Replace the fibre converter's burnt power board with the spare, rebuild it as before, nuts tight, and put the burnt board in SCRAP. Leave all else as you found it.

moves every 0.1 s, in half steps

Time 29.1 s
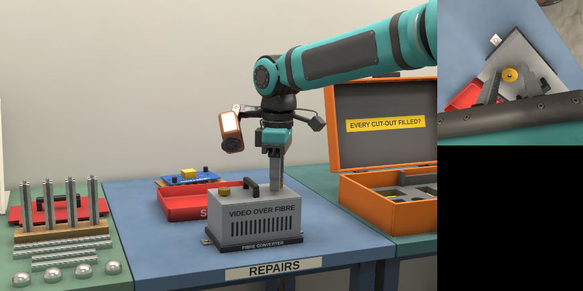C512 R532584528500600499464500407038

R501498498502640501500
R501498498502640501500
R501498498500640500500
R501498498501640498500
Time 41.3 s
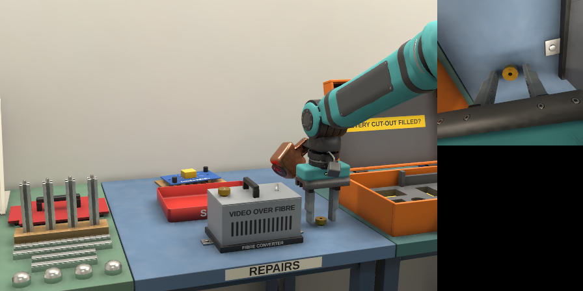C512 R559608543500600500404500471044

R498394499
R489376494
R475376487500504500500
R449398476500520500500
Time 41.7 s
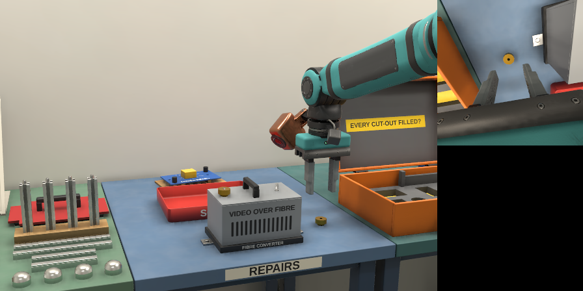C512 R557589542500600500404500472044

R427424468500540500500
R414452463500568500500
R414468463500592500500
R417480462500610500500
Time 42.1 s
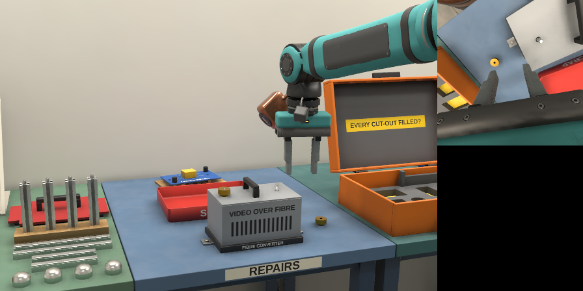C512 R544579537500600500400500505044

R418484464500616500500
R418486464500616500500
R418486464502616501500
R418486464502616501500
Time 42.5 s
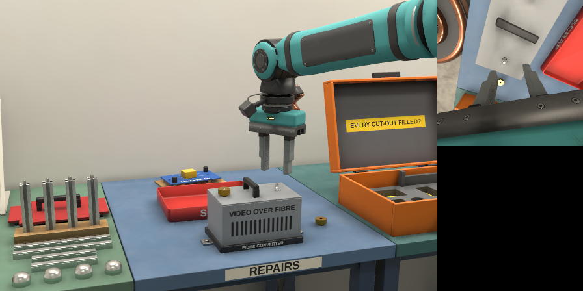C512 R530576531501600500426500567044

R418486464500616503500
R418488464499616502500
R418494464499616502500
R418504464499616502500
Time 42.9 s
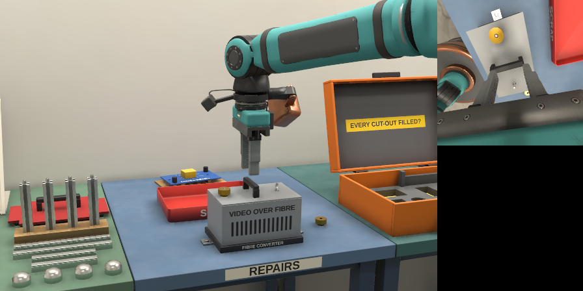C512 R516575525500600500486500599044

R427524468500618500500
R439544473500614500500
R463554482499582502500
R484550492
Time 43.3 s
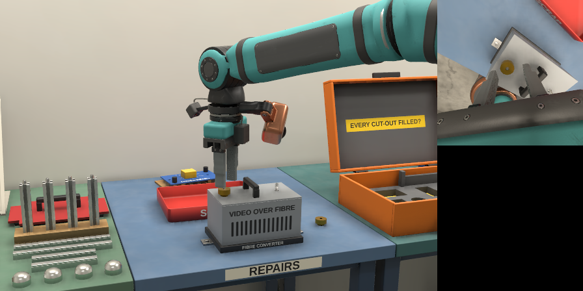C512 R504581520501600501549499587044

R498530496499514502500
R501514498500502500460
R501502498500500500460
R501498498500498500462
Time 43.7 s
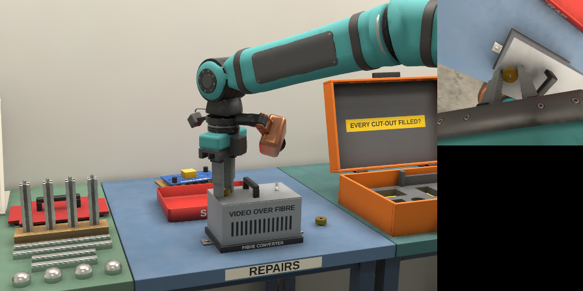C512 R504585520500600500554500584025

hold
hold
hold
R501498498500454500500
R501498498500408500500
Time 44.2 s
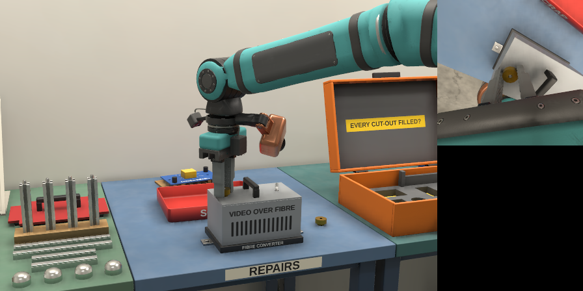C512 R504585520500600500550500587025

R501498498500372500500
R503498500500362500500
R503498500500360500500
R503498500500360500500
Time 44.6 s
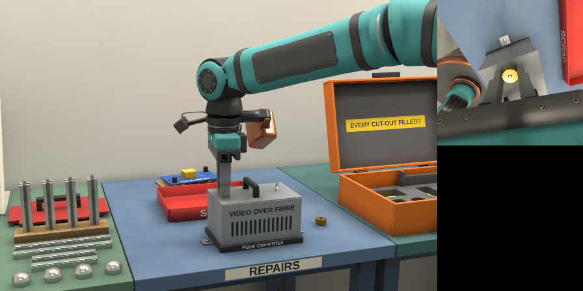C512 R504585520500600500474500597025

R503498500500360500500
R503498500500360500500
R502498501500360500500
R502498501500360500500
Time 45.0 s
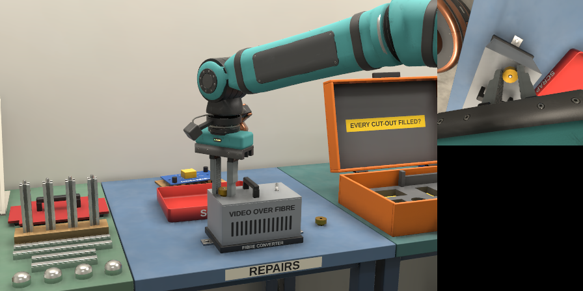C512 R504585520500600500411500546025

R502498501500360500500
R502496501500360500500
R502496501500360500500
R500496503500360500500
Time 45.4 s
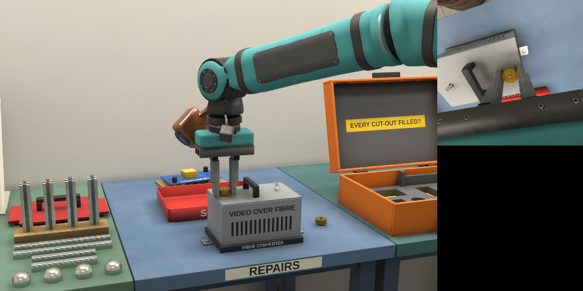C512 R504585520500600500406500465025

R499496502500360500500
R499496502500360500500
R499496502500360500500
R499496502499360502500
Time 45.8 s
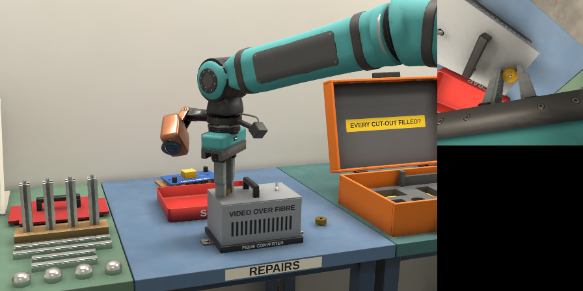C512 R504585520500600500454500411025

R499496502499360502500
R500496500499360502500
R498496499499360502500
R498496499499360502500
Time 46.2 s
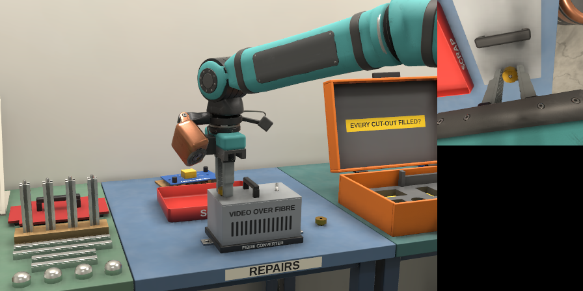C512 R504585520500600500535500406025

R498496499499360502500
R498496499500360500500
R498496499500360500500
R500496497500360500500
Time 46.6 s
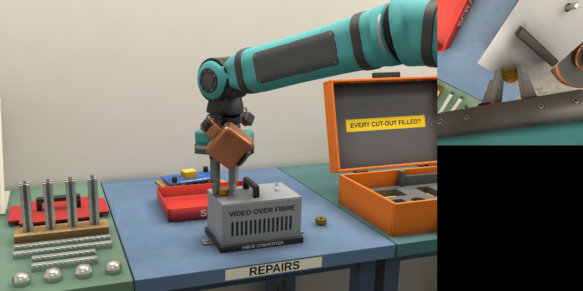C512 R504585520500600500596500472025

R500496497500360500500
R500496497500366500500
R501496498500406500500
R501496498500450500500
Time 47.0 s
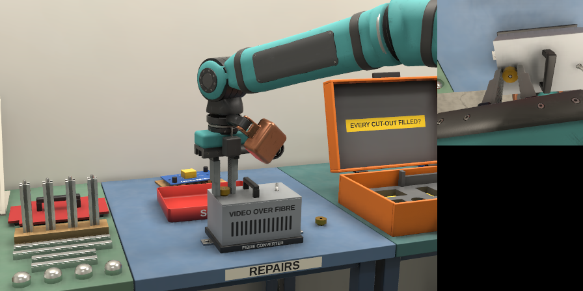C512 R504585520500600500588500547025

hold
hold
hold
hold
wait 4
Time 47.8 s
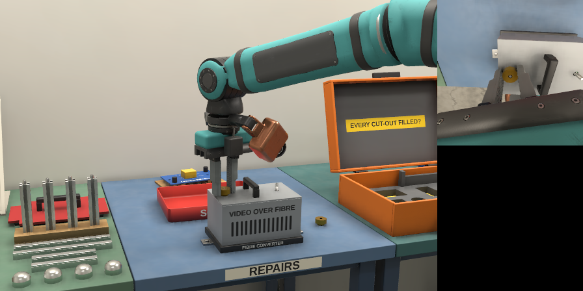C512 R504585520500600500585500553025

R504494498500546500513
R504494498500592500500
R503494497500628500500
R501498498500638500500
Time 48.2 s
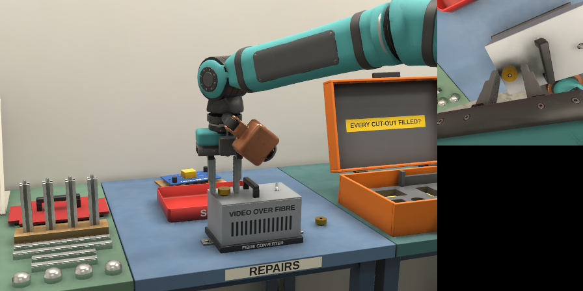C512 R504584520500600500600500504038

R500498500500640500500
R503498500500640500500
R501498498500640500500
R501498498499640502500
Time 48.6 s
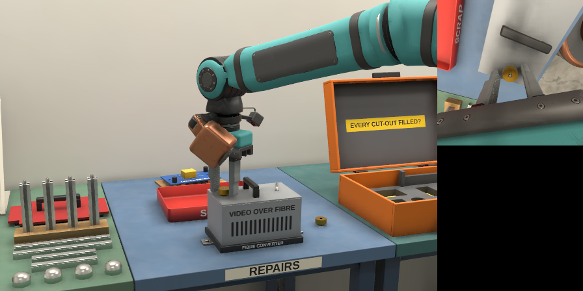C512 R504584520501600500570499429038

R501498498502640501500
R503498500502640501500
R501498498502640501500
R501498498502640501500
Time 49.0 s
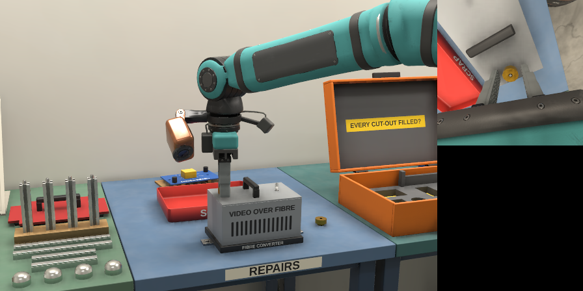C512 R504585520500600500494500400038

R501498498500640500500
R501498498500640500500
R503498500502640501500
R503496500502640501500
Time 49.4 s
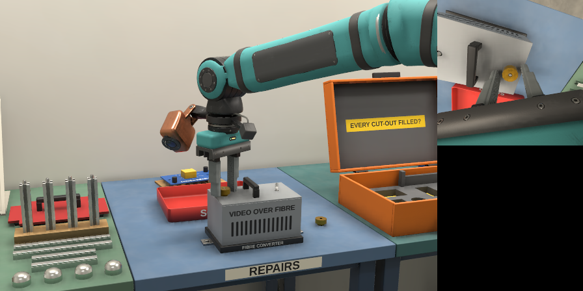C512 R504585520500600500422500437038

R501496498502640501500
R501496498500640500500
R501498498500640500500
R501498498501640498500
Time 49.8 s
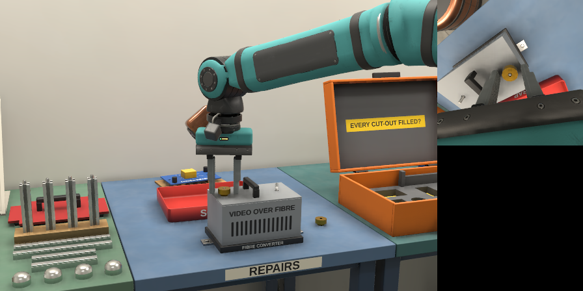C512 R504584520500600500401500516038

R501498498501640498500
R501498498501640498500
R501498498500640500500
R501498498500640500500
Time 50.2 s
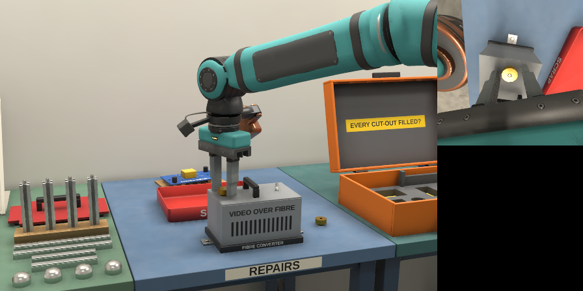C512 R504584520500600500445500584038

R501498498500640500500
R503498500500640500500
R503498500500640500500
R503498500500632500500
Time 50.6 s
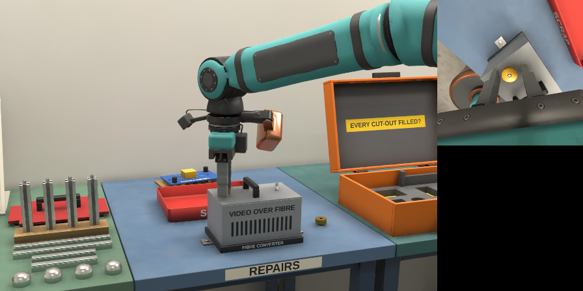C512 R504585520500600500525500597038

R501498498500594500500
hold
R501496498500516500500
hold
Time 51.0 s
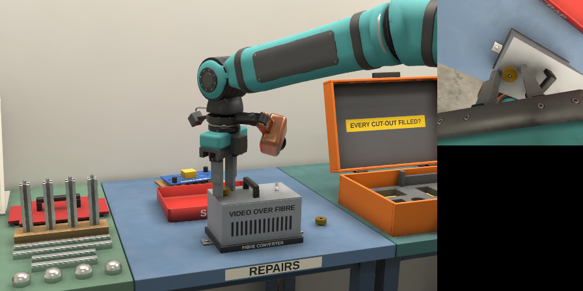C512 R504584520500600500554500584038

hold
hold
R501498498500452500462
R501498498500406500500
R501498498500372500500
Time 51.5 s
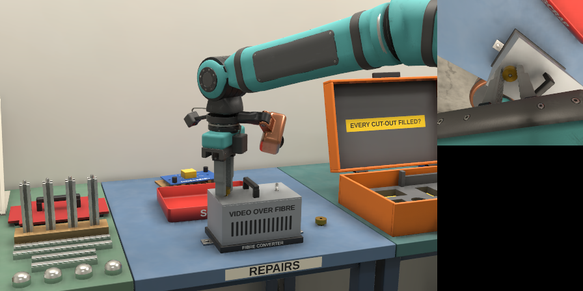C512 R504584520500600500534500594023

R503498500500362500500
R503498500500360500500
R503498500500360500500
R503498500500360500500
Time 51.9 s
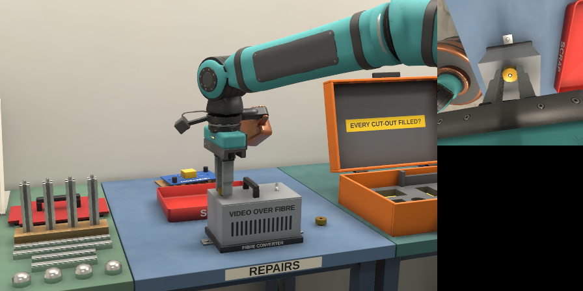C512 R504584520500600500454500589023

R503498500500360500500
R503498500500360500500
R503498500500360500500
R502498501500360500500
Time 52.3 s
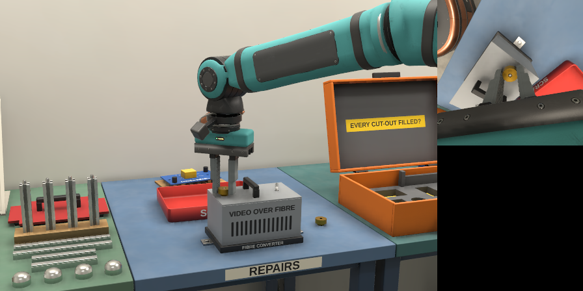C512 R504584520500600500403500526023

R502498501500360500500
R502498501500360500500
R502498501500360500500
R502498501500360500500
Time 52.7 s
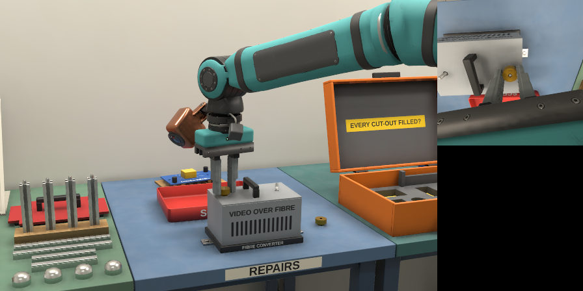C512 R504584520500600500416500446023

R502498501500360500500
R502498501500360500500
R502498501500360500500
R502498501500360500500
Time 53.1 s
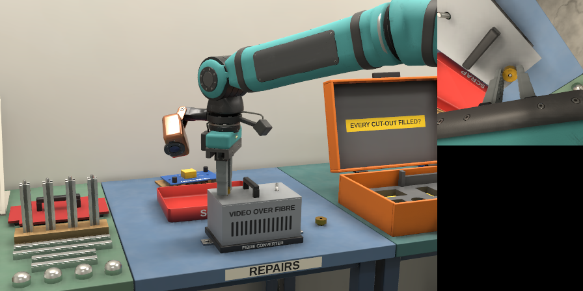C512 R504584520500600500483500401023

R500498500500360500500
R500498500500360500500
R500498500500360500500
R501498498500360500500
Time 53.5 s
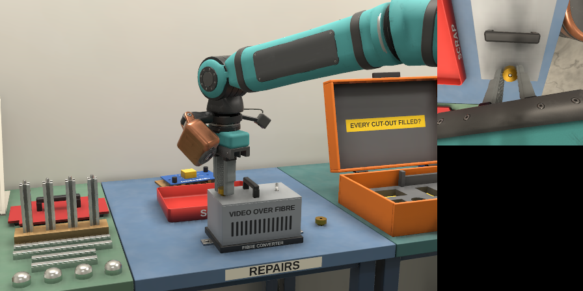C512 R504584520500600500553500415023

R501498498500360500500
R503498500500360500500
R503498500500360500500
R503498500500360500500
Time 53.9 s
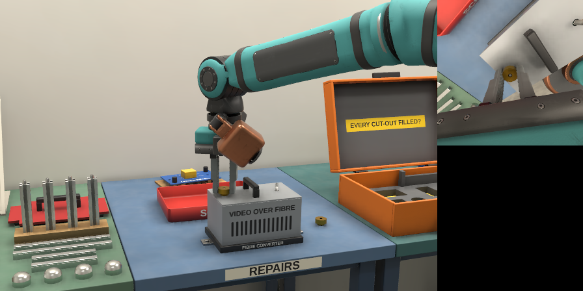C512 R504584520500600500600500493023

R501498498500366500500
R501498498500406500500
R501498498500450500500
hold
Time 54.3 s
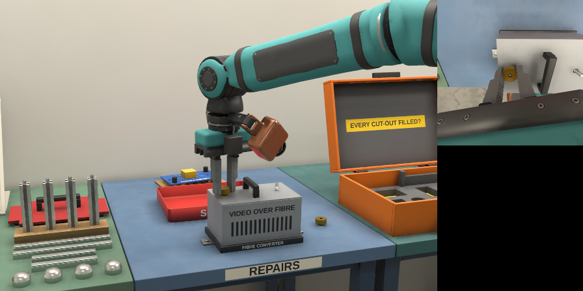C512 R504584520500600500586500552023

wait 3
R503498500
hold
R503500500
hold
hold
R503500500500546500515
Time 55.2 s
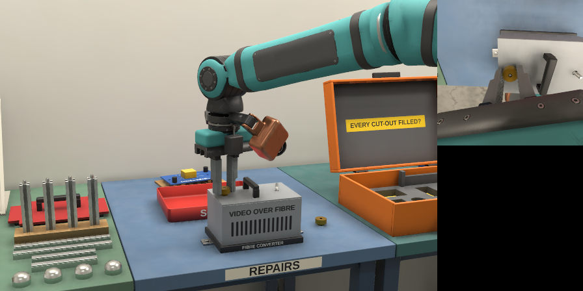C512 R504584520500600500585500552025

R503500500500592500500
R503498500500628500500
R501498498500638500500
R501498498500640500500
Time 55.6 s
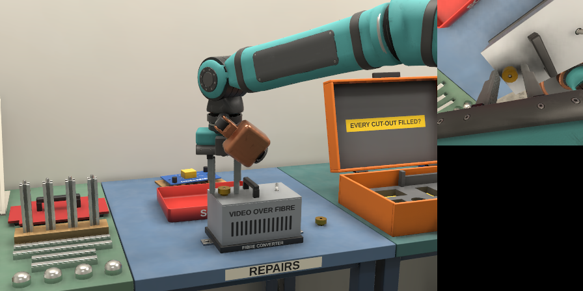C512 R504584520500600500599500483038

R501498498500640500500
R503498500500640500500
R503498500500640500500
R501498498502640501500
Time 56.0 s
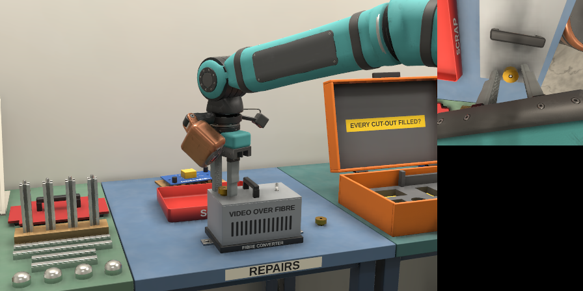C512 R504585520500600500554499416038

R501498498502640501500
R501496498502640501500
R501498498500640500500
R501498498500640500500
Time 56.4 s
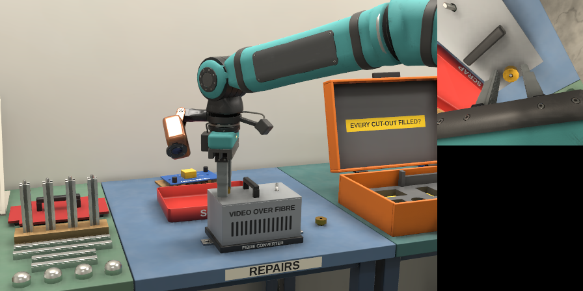C512 R504585520500600500474500404038

R501498498502640501500
R503498500502640501500
R503498500502640501500
R501498498500640500500
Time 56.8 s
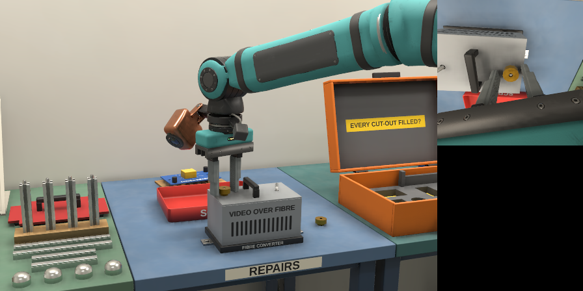C512 R504585520500600500411500455038

R501498498500640500500
R501498498501640498500
R501498498501640498500
R501498498501640498500
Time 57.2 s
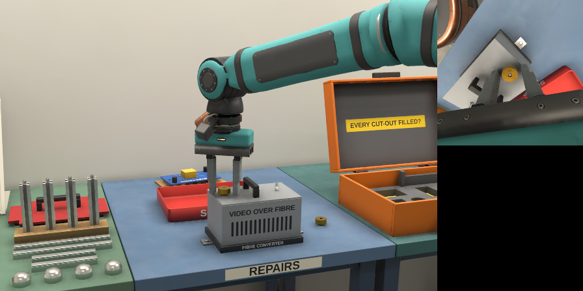C512 R504585520500600500407500536038

R501498498500640500500
R501498498500640500500
R501498498500640500500
R501498498500640500500
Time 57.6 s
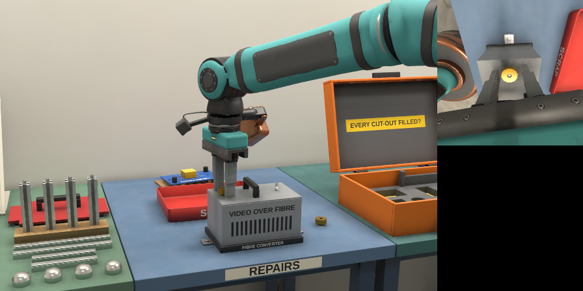C512 R504585520500600500464500593038

R503498500501640498500
R503498500500640500500
R501498498500632500500
R501498498500594500500
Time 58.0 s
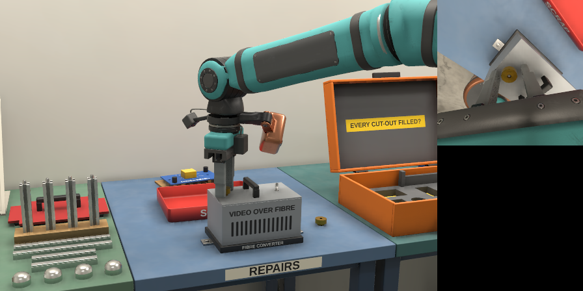C512 R504585520500600500543500590038

hold
hold
hold
hold
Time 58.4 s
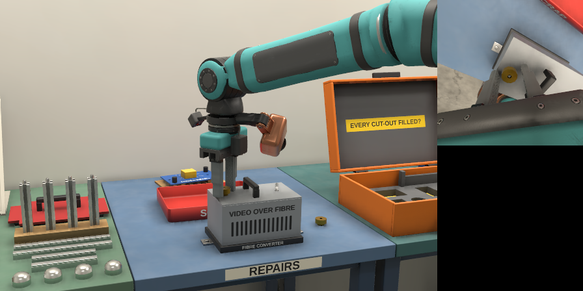C512 R504585520500600500554500584038

R501496498500454500462
R501496498500408500500
R501496498500372500500
R503496500500362500500
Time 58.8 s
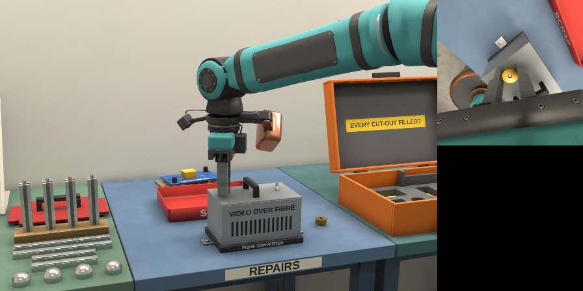C512 R504585520500600500505500600025

R504496501500360500500
R504496501500358500500
R504496501500358500500
R504496501500358500500
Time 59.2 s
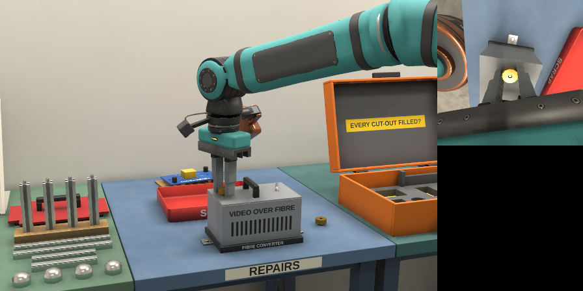C512 R504585520500600500429500570024

R504496501500360500500
R503496503500360500500
R503496503500360500500
R503496503500360500500
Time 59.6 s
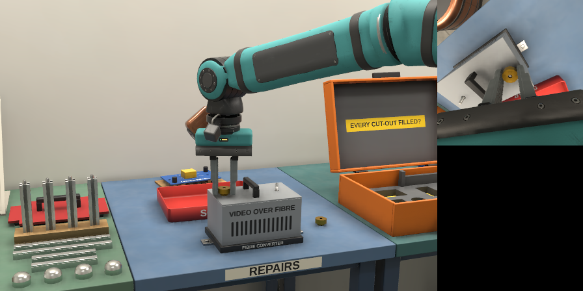C512 R504585520500600500400500495024

R503496503500360500500
R503496503500358500500
R502496501500358500500
R502496501500358500500
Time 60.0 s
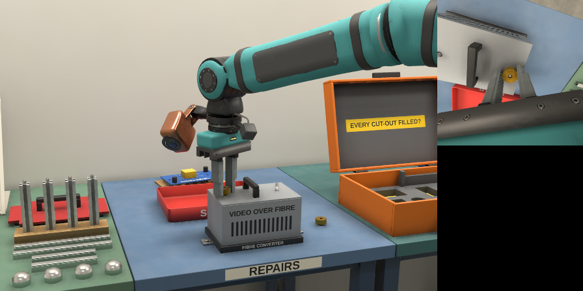C512 R504585520500600500437500423024

R502496501500360500500
R502496501499360502500
R502496501499360502500
R502496501500360500500
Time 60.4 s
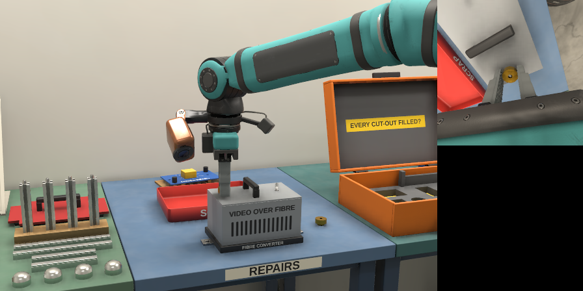C512 R504585520500600500515500401024

R502496501500360500500
R502496501500358500500
R502496501500358500500
R503496500500358500500
